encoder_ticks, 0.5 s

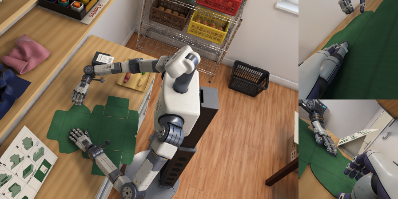R joints 40 32 -46 51 128 -68 -100, 593 -162 882, 10 58 -81, 14 80 59, 38, tips 14 18 125, 21 71 126, 4 71 126, -12 72 122, -28 74 109. L joints 24 37 -58 92 37 -20 4, 521 82 806, 24 -23 -94, -67 66 -33, 30, tips 56 -104 74, 27 -143 97, 4 -154 101, -18 -145 98, -40 -123 85. Torso joints 795. Base. Camera 275 860 2366, -7 -61 -79, -98 -9 15
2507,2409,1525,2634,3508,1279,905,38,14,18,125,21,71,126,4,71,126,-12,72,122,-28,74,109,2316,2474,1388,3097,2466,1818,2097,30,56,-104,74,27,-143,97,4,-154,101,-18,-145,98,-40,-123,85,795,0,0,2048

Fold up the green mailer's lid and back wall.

2510,2428,1526,2713,3495,1310,972,27,17,25,124,21,71,125,4,72,126,-12,73,122,-27,74,109,2332,2470,1369,3080,2484,1779,2096,14,55,-104,74,27,-138,102,3,-137,116,-18,-140,103,-40,-123,85,794,0,0,2048
